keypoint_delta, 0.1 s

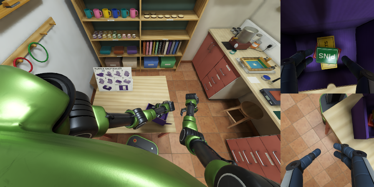R 433 899 275, -20 96 -19, -88 -8 47, 32, tips 0 -25 145, 12 24 147, -12 24 147. L 167 954 314, -11 98 -14, -79 0 62, 74, tips 0 46 145, 12 -45 147, -12 -45 147. Base. Camera 1812, 0 87 50, 100 0 0

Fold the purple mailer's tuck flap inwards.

R500500500496500502504500498t500500500i500500500m500500500 L498473506497499502504499497t500500500i500499500m500500500 B500500500
